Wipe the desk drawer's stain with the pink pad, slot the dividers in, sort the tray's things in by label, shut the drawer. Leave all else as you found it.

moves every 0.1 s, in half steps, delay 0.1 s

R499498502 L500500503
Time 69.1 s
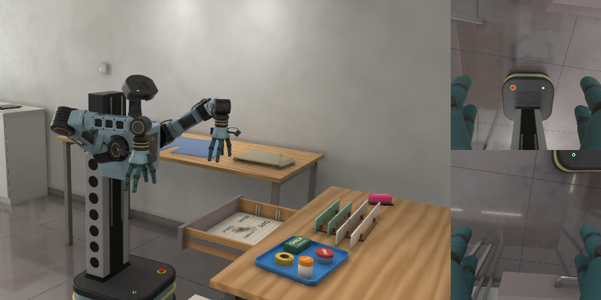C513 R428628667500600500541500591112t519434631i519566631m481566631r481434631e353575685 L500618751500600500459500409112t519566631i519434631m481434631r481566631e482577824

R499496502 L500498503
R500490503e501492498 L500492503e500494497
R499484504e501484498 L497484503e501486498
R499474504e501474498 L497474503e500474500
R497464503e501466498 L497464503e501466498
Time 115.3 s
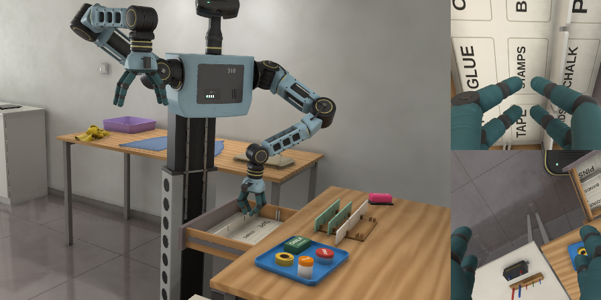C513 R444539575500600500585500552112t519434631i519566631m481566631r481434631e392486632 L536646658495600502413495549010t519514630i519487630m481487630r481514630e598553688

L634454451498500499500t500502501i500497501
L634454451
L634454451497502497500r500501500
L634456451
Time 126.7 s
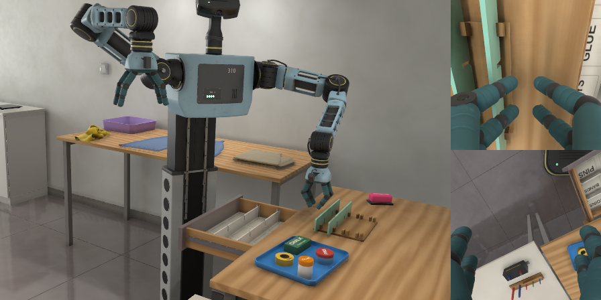C513 R444539575500600500585500552112t519434631i519566631m481566631r481434631e392486632 L589629638500600500413500550016t519516631i519484631m481484631r481516631e609535701

L607490470
L585498478500502500500
L554500486
hold
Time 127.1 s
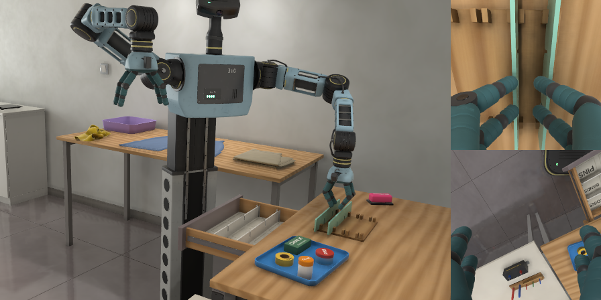C513 R444539575500600500585500552112t519434631i519566631m481566631r481434631e392486632 L605628633500600500413500550016t519516631i519484631m481484631r481516631e608535700

L511498499
hold
hold
hold
L500518503
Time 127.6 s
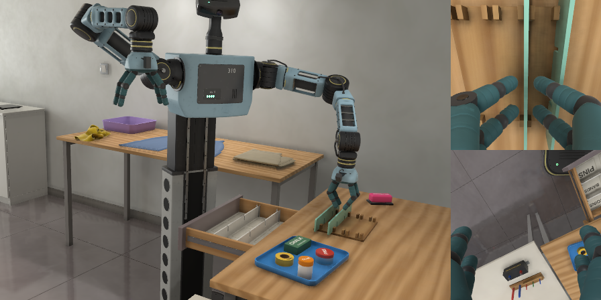C513 R444539575500600500585500552112t519434631i519566631m481566631r481434631e392486632 L608627632500600500414500551016t519516631i519484631m481484631r481516631e608535700

L500534503
L499546504
L500548503
L500534503
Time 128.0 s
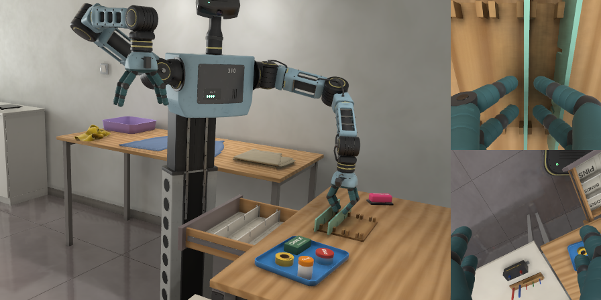C513 R444539575500600500585500552112t519434631i519566631m481566631r481434631e392486632 L608633633500600500414500550016t519516631i519484631m481484631r481516631e607538698

hold
L500506503
hold
hold
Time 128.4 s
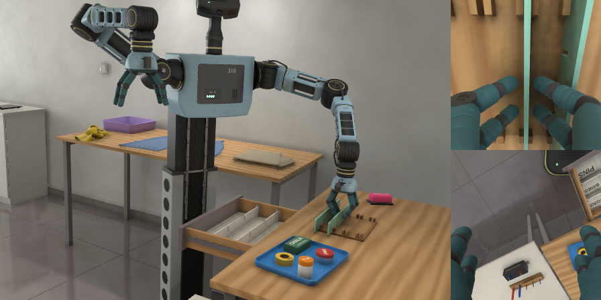C513 R444539575500600500585500552112t519434631i519566631m481566631r481434631e392486632 L608636633500600500414500550016t519516631i519484631m481484631r481516631e607539697

hold
L499500502t500496500i500505500m500504500r500496500
hold
Li500505500m500504500r500496500
Lt500496500i500505500m500504500r500496500
Li500505500m500504500r500496500
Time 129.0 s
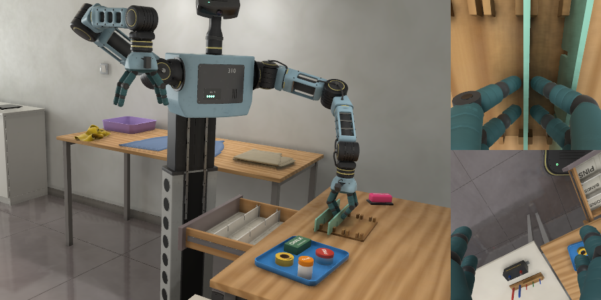C513 R444539575500600500585500552112t519434631i519566631m481566631r481434631e392486632 L608636633500600500414500550008t519512631i519488631m481488631r481512631e607539697

Lt500496500i500505500m500504500r500496500
Lt500496500i500501500m500504500r500496500
Lt500499499i500504498m500503499r500497499
Lt500494497i500513494m500511495r500489495
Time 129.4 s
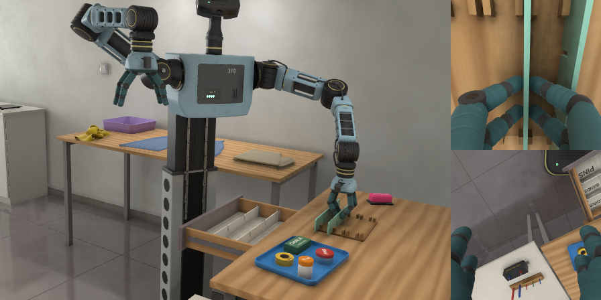C513 R444539575500600500585500552112t519434631i519566631m481566631r481434631e392486632 L608636633500600500414500550002t519509631i519490632m481491631r481509631e607539697

Lt500489494i500521489m500519490r500481490
L500486503t500487493i500522487m500521488r500479488
L500460503i500521488m500520489
L492436504499494502500
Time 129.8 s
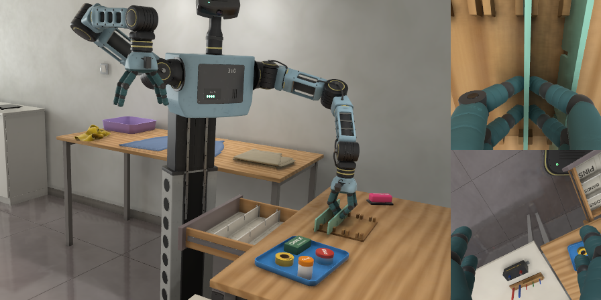C513 R444539575500600500585500552112t519434631i519566631m481566631r481434631e392486632 L608636633500600500414500550000t519508630i519493631m481493630r481508631e607539697

L476422506499488502500t500488494
L453430510497476500500e512462520
L430448511498464499500
L412470514498456499500
